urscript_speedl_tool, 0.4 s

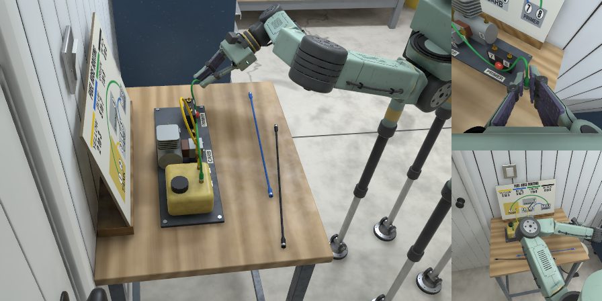R -18 765 1039, -75 56 -34, -54 -23 81, 9. Base. Camera 845, 4 70 71, 100 -5 0

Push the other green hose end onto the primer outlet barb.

speedl(in_tool([0.122, -0.063, 0.030, -0.40, 0.89, 0.60]), a=5)
rq_move(255)
set_base([0.000, 0.000, 0.000])
